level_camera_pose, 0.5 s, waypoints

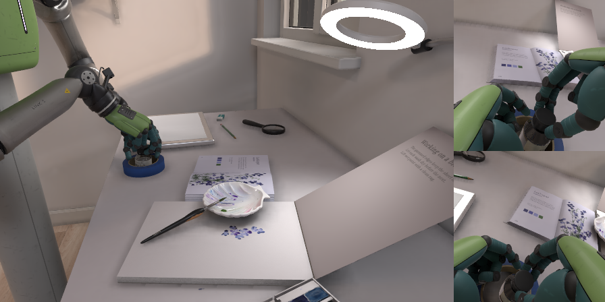R -236 315 818, -5 96 29, 99 7 -7, 21, tips 16 29 124, 23 66 126, 6 62 125, -10 43 56, -22 42 51. L -240 343 838, 8 64 -77, -99 0 -10, 40, tips 15 -9 124, 15 -84 125, 6 -44 74, -10 -40 66, -21 -39 60. Camera 385, -1 37 93, 100 3 0
R441579455495596529599507493021t500500500i500500500m500500500r500500500l500500500 L440586460508564423401500490040t500500500i500500500m500500500r500500500l500500500

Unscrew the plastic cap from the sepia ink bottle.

R441579455495596529599507493007t500499500i500501500m500501500 Lm500500499l500500499
